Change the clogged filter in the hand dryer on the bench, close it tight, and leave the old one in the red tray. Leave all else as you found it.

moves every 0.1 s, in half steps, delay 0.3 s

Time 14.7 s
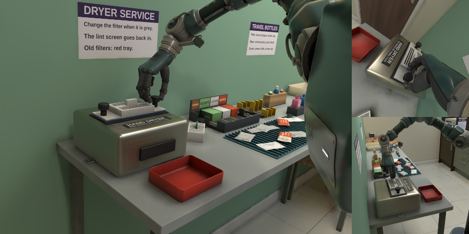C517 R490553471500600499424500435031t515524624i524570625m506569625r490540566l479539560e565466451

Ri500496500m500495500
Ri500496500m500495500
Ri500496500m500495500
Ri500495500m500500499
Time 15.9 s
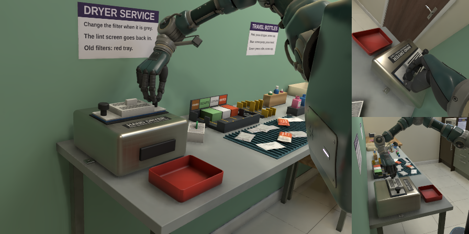C517 R489553471500600500466500406019t517527624i524562625m505561625r490540563l479539557e555472453

R500494500498378500500r500500497l500500498
R500494500498376500500i496480492l500500498
R498494500498376500500r500501497l500501498
R498494498498384502500
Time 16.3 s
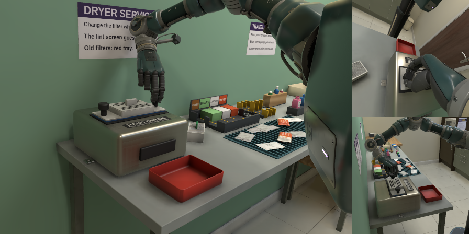C517 R489553471500600500548500412019t517528624i523563626m506561626r490540560l479540554e536476449

R498494498498424502500
R496494498500468500500t500530488m499480490r499501499l500501498
hold
hold
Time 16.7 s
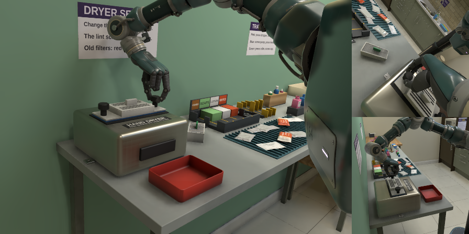C517 R490553470500600499595499469019t517528624i523563626m506562626r490541557l479541552e531472445

R500494498500456504500t500530488r500501499
R500494498500412504500
R502494496498388502500e534466498
R502492496498386502500e551476511
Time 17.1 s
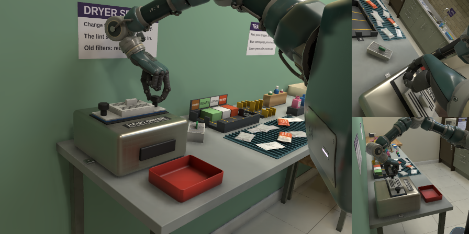C517 R490553470501600499598499478019t516528624i523563626m505562626r490542557l478542551e530471444

R502492496498386502500e563476516
R502492496500384502500
R502492496500386502500
R502492496498386502500
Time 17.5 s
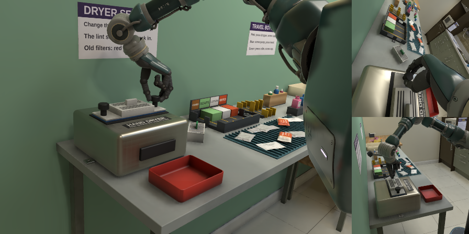C517 R491553471501600500579500561019t516527624i523562625m505561626r490542556l478542551e540465445

R502492496498386502500t499531488r500501500
R502490494498386502500
R502490494498388500500
R502492494498388500500e611524511
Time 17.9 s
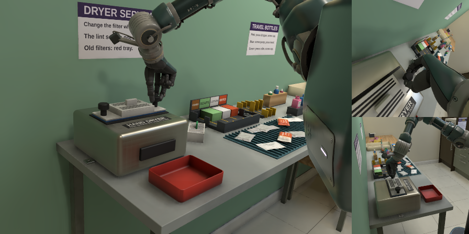C517 R491553471500600500512500599019t516527624i523562625m505561626r490543556l478542551e557463449

R502492494498392500500e594512498
R502492494498396500500e569500489
R502494494498410500500
R504494496498426502500
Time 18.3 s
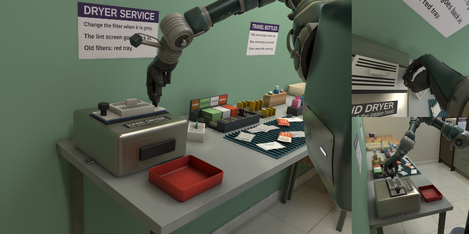C517 R491553472501600500447501585019t516527624i523562625m505561626r490543556l478542551e578467451

R504494496498436502500
R502492498498444500500e533546518
R502492498498464500500t499531488i498482493m500480489e527552520
hold
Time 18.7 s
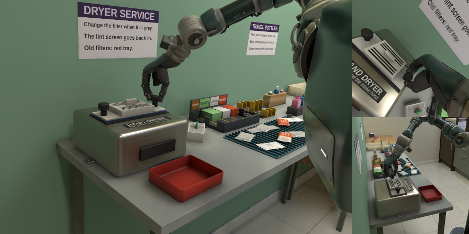C517 R490553472500600501410500544019t515527624i523562625m505561626r490543556l478542551e585467450

hold
R504492496500500500500
R504492496
Rt503532488i497485494
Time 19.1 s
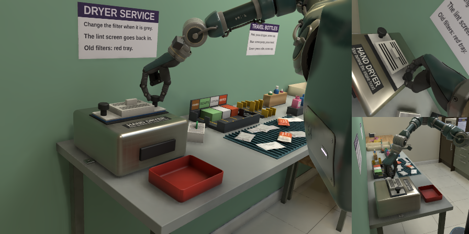C517 R490553472500600500404500529019t513526624i525560625m510562626r490543556l478542551e589473452

R504492498498504500500t501517495i498492497m497489495
R504492498498506500500t501500500i499500500m500499500
Rt500499500i499501500m500501500
R502494498500504500500t500498500i499501500m501501500
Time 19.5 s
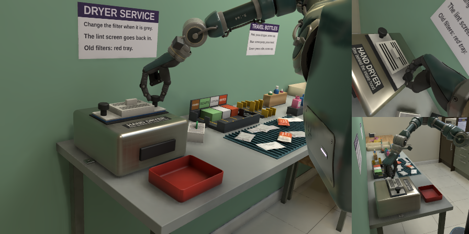C517 R490553472500600500404500529019t512527624i525560625m509562626r490543556l478542551e589473452

Rt500498500i500501500m501501499
Rt500497500i500501499m500501499
R504498498500514500500t501494500i500509500m499509499r500498503l500499503
R504500496500538500500t502496500i499511499m498510498r500497504
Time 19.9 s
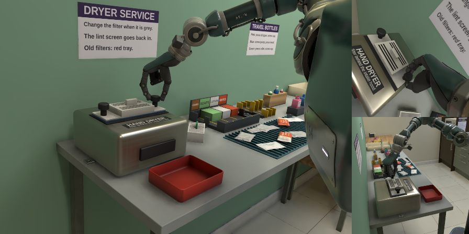C517 R490552472500600500405500531025t512524624i525564626m510565627r490543556l478542551e589472452

R504500494500556500500t502498500i499509500m497507499r500498507l501498506e473468490
R500500494500562500500t502500500i499503500m498501500l500499504
R502498498502572502500r500500504l500500502
R502498500502588502500t501501500i500499500m499499500r500500502l500500502
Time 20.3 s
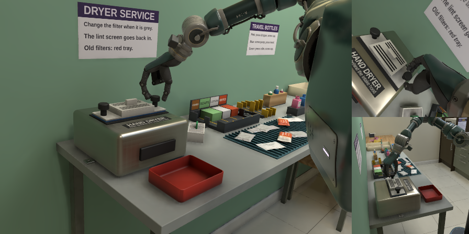C517 R491552471500600500417500555039t514520624i524574625m508575625r490540562l478540555e585467450

R502498498502602502500i500499500r500500502
R502500496502614500500r500500502e406500508
R504500496502624500500l501500502
R502500494502626500500
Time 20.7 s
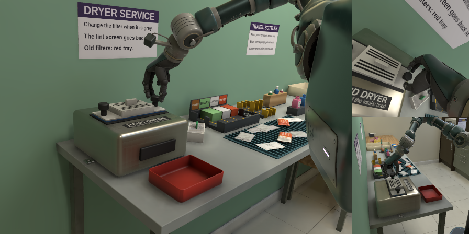C517 R491552471500600500455500589038t515521624i524573625m506573625r490540565l478540558e578469453

R502500494502626500500
R504500496502626498500
R502500496500628498500
R502502496500628500500
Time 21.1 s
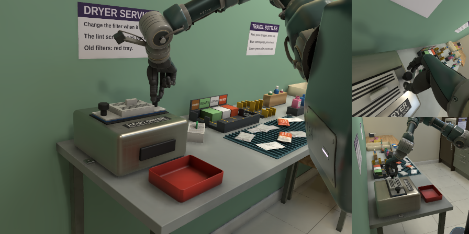C517 R491553470500600500539500592037t515521624i524573625m506573625r490540566l479539559e554465450

R500500498502626500500
R500500498504626500500
R500500498502626500500
R500500498502626500500
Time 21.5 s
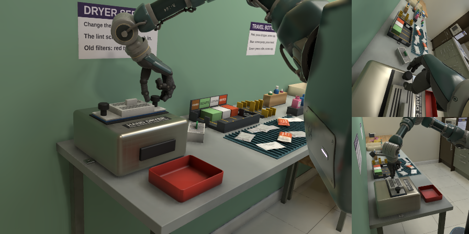C517 R490553470500600500598500518037t515521624i524573625m506573625r490540566l479539559e537469446

R500500498502624500500
R502500498502624500500
R502500498502624500500
R502498500504626500500e570516533
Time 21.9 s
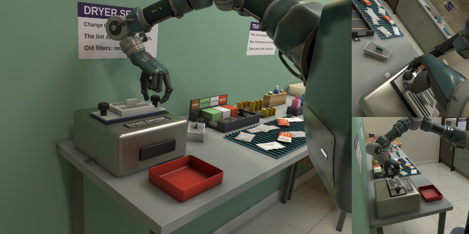C517 R489553470500600500583500444037t515521624i524573625m506573625r490540566l479539559e533476448

R502498500504626500500
R502498498504626502500
R502498498504624502500
R502498494504618502500
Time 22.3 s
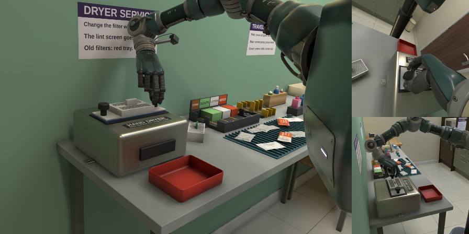C517 R489553471501600500510500401037t515521624i524573625m506573625r490540566l479539559e546479454

R502500494502610500500m500500501e596474494
R502498494500576502500
hold
R500500498502506500500
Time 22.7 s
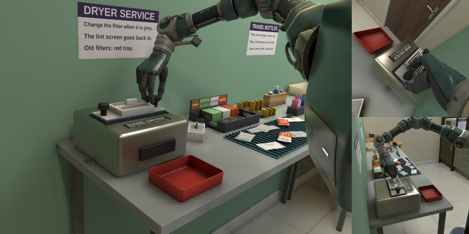C517 R490553471500600500434500425037t515521624i524573625m506572625r490540566l479539559e569475456

hold
hold
Rt500504500i500496500m500495500
R502500498500500500500
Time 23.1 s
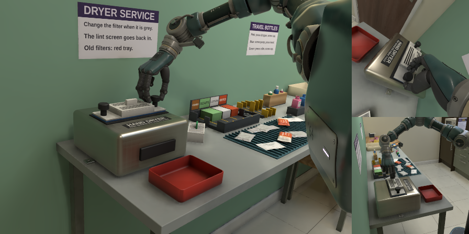C517 R489553472500600500423500436036t515521624i524572625m506572625r490540566l479539559e572473455

Rt500504500i500495500m500495500
Rt500504500i500495500m500495500
Rt500504500i500495500m500495500
Rt500499500i500495500m500495500
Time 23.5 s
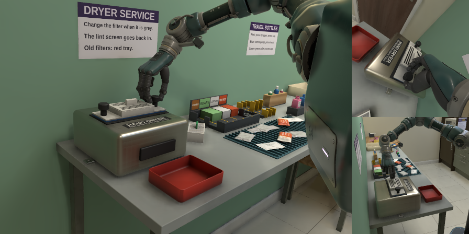C517 R489553472500600500423500436029t515524624i524569625m506568625r490540566l479539559e572473455

Ri500495500m500494500
R502498496i499500500m500494500
Rt500504499i499498499m500498499
R504498498t501513497i499495498m500497497r500500498l500500499
